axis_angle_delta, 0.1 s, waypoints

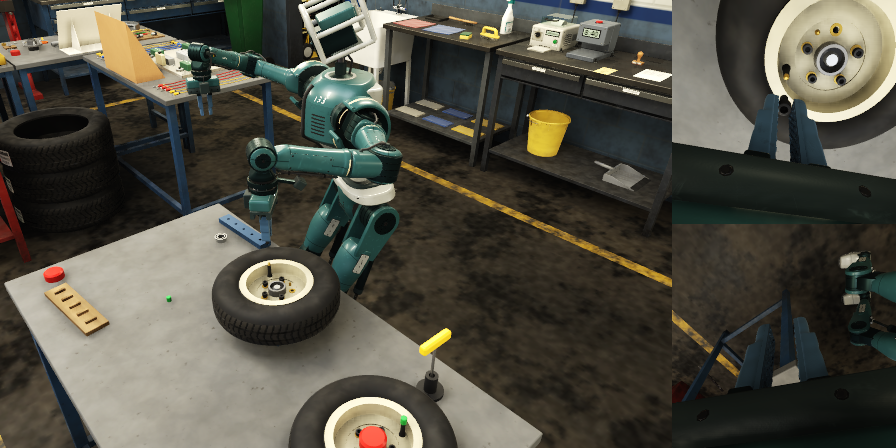R 419 -322 243, 0 1 -100, -100 3 0, 20. L 426 509 219, 0 -1 -100, 44 90 -1, 12. Base. Camera 680 1579 922, -32 -79 -53, -93 37 1

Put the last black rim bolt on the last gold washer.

right position: 0.0 0.0 0.0; gripper: 2.1
left position: -2.0 4.7 1.2; rotation: 0.10 0.04 0.99 5.3; gripper: 0.0
base: 0.0 0.1 0.0
